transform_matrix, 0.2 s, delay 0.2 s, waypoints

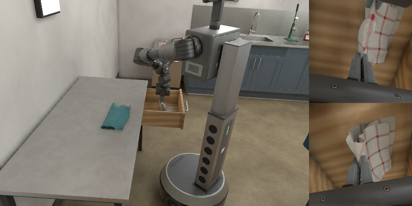R 466 -69 751, -8 15 -99, -77 -64 -3, 4. L 397 12 762, 12 -8 -99, -77 -64 -4, 3. Base. Camera -620 1289 1631, 57 -67 -48, -74 -67 5
right matrix: 0.638 -0.766 -0.084 0.466 -0.752 -0.642 0.147 -0.069 -0.166 -0.030 -0.986 0.751; gripper: 0.004
left matrix: 0.627 -0.770 0.121 0.397 -0.766 -0.637 -0.084 0.012 0.142 -0.040 -0.989 0.762; gripper: 0.003
base: 0.000 0.000 0.000

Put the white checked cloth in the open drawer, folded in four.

right matrix: 0.650 -0.759 0.036 0.503 -0.747 -0.630 0.212 -0.039 -0.138 -0.165 -0.977 0.685; gripper: 0.000
left matrix: 0.613 -0.762 0.210 0.433 -0.778 -0.628 -0.005 0.043 0.135 -0.160 -0.978 0.697; gripper: 0.000
